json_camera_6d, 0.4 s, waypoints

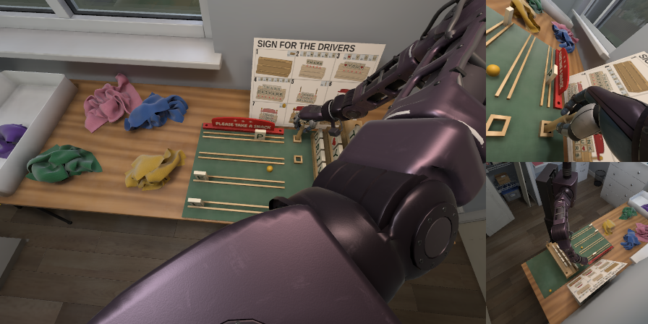R 213 -118 690, 0 43 90, -82 -51 25, 11, tips 14 29 104, 19 53 103, 3 53 103, -8 34 55, -18 33 50. Base. Head -32 64. Camera 655, 0 -44 -90
{"arm": {"position": [0.213, -0.118, 0.690], "rotation": [-0.570, 0.742, -0.353, -0.822, -0.512, 0.250], "gripper": 0.011, "thumb": [0.014, 0.029, 0.104], "index": [0.019, 0.053, 0.103], "middle": [0.003, 0.053, 0.103], "ring": [-0.008, 0.034, 0.055], "little": [-0.018, 0.033, 0.050]}, "base": [0.000, 0.000, 0.000], "head": [-0.559, 1.116]}

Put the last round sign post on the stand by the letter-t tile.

{"arm": {"position": [0.213, -0.118, 0.690], "rotation": [-0.570, 0.742, -0.353, -0.822, -0.512, 0.250], "gripper": 0.000, "thumb": [0.013, 0.037, 0.102], "index": [0.018, 0.049, 0.102], "middle": [0.003, 0.050, 0.101], "ring": [-0.008, 0.034, 0.055], "little": [-0.017, 0.033, 0.049]}, "base": [0.000, 0.000, 0.000], "head": [-0.558, 1.116]}
